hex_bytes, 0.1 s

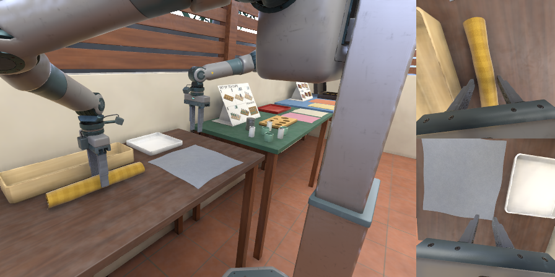R -47 322 1058, 0 100 0, -76 0 65, 39. L -355 399 675, 1 100 0, 72 0 -69, 67. Base. Camera 430, 1 33 94, 100 -4 0

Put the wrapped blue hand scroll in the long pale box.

800800800800800800B208008068138008008007A5800800800
